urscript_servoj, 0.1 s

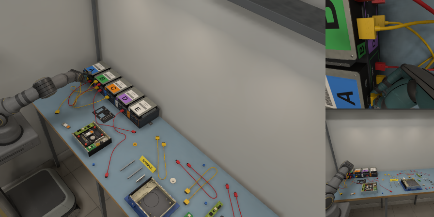R joints 30 61 55 90 137 -13 -12, 639 180 81, 73 68 -10, -10 -4 -99, 0, tips 7 34 102, 18 44 106, 3 49 107. Torso joints 564. Base. Camera -26 -1078 1203, 54 45 -72, 71 -70 10
servoj([0.5240, 1.0610, 0.9526, 1.5737, 2.3936, -0.2249, -0.2044])
rq_move(255)
set_thumb([0.007, 0.034, 0.102])
set_index([0.018, 0.044, 0.106])
set_middle([0.003, 0.049, 0.107])
set_torso([0.564])
set_base([0.000, 0.000, 0.0000])

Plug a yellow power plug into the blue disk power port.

servoj([0.5116, 1.0983, 0.9945, 1.4845, 2.4214, -0.3487, -0.2203])
set_thumb([0.023, 0.081, 0.060])
set_index([0.013, 0.005, 0.075])
set_middle([0.005, 0.023, 0.091])
